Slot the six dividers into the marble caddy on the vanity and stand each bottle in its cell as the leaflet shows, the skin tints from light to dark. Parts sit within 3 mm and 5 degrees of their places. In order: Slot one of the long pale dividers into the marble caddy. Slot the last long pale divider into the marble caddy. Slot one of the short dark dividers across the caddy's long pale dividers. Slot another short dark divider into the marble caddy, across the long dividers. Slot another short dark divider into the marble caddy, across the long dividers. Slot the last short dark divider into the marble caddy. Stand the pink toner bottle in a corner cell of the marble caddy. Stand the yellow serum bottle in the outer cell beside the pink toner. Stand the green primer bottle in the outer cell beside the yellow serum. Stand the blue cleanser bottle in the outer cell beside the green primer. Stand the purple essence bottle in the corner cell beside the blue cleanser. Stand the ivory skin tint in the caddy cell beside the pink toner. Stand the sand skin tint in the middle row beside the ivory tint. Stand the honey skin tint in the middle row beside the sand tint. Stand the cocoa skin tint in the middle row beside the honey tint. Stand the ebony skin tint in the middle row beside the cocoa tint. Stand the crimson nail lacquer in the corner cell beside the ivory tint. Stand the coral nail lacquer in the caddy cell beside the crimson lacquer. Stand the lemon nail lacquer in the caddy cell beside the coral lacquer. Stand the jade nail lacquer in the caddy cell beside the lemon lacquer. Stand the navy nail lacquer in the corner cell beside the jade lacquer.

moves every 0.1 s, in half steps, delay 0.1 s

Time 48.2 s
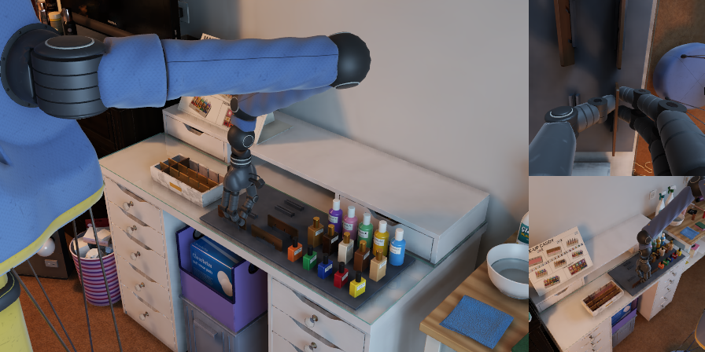C532 R472778639496600496431494428000t500489676i515509677m485509678e533631573

R494456503500492500500
R491460509500484500500
R488468515500474500500
R480474524500466500500
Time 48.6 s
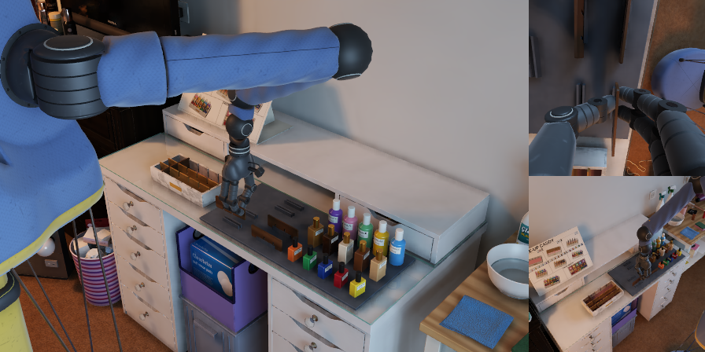C532 R471770641497600496438495422000t500489676i515509677m485509678e533626573

R470478537498462500500e477480550
R463480553498462500500e465480569
R457484564500462500500e461484570
R455486572500462500500
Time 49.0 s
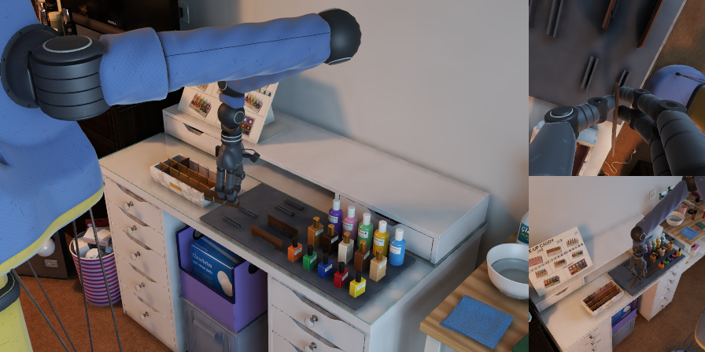C532 R465766650498600495462494407000t500489676i515509677m485509678e528622584

R452486576500462500500
R452490574502462500500
R454492574502462500500
R454494576500462500500e441494572
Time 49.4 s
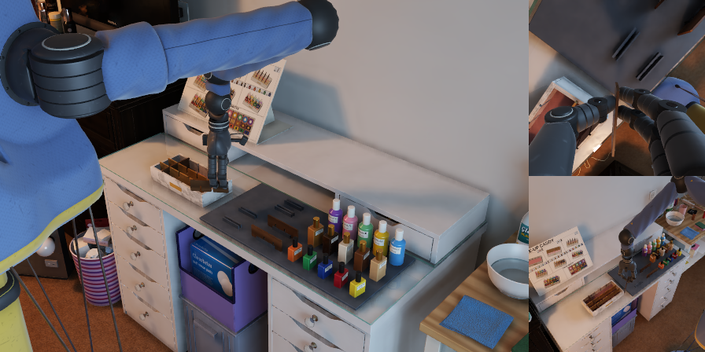C532 R456764667499600494492494401000t500489676i515509677m485509678e518619601

R454494576500462500500e439490572
R454494576502462498500
R454496576502462498500
R454498574500462500500
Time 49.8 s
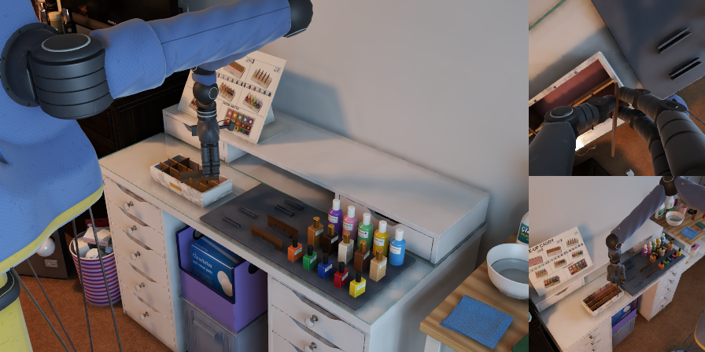C532 R447763684501600494521494402000t500489676i515509677m485509678e505617617

R454498576500462500500
R456498574502462500500
R456500574502462500500
R459502570502462500500e425498551
